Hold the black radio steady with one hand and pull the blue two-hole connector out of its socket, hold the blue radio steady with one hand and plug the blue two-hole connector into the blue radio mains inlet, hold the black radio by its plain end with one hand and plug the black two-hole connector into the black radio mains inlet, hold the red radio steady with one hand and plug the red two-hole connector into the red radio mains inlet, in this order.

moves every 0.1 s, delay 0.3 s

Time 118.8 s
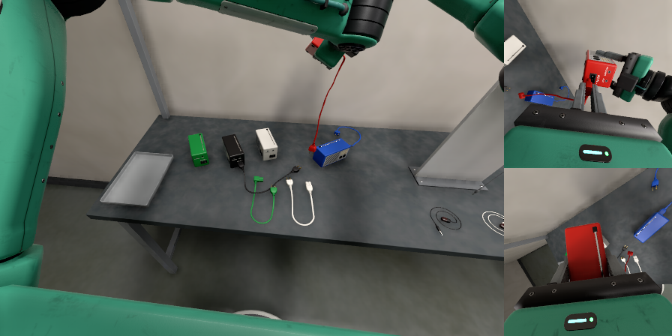C548 R546549416462588528584545470060e595522314 L544540389515544588554421530012e446497319

hold
hold
hold
hold
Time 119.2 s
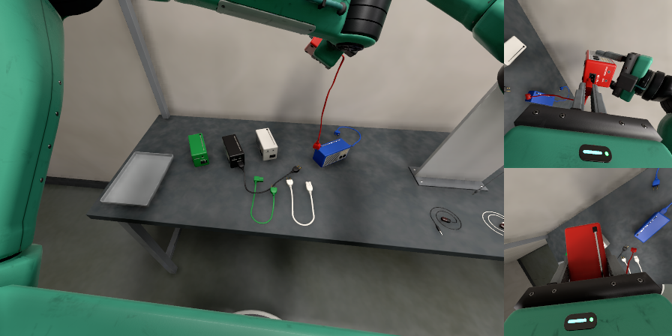C548 R546549416462588528584545470060e595522314 L543540389515544588554421530012e446497319

hold
hold
hold
hold
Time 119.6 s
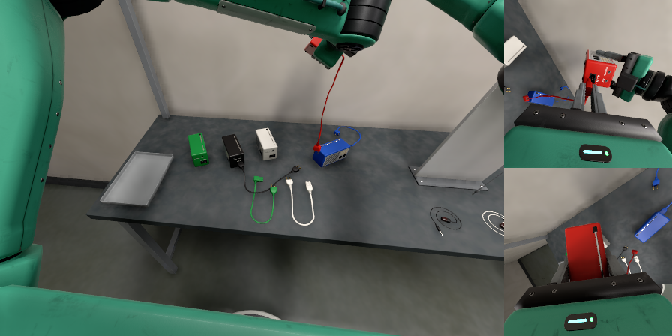C548 R546549416462588528584545470060e595522314 L543540389515544588554421530012e446497319

hold
hold
hold
L499497503
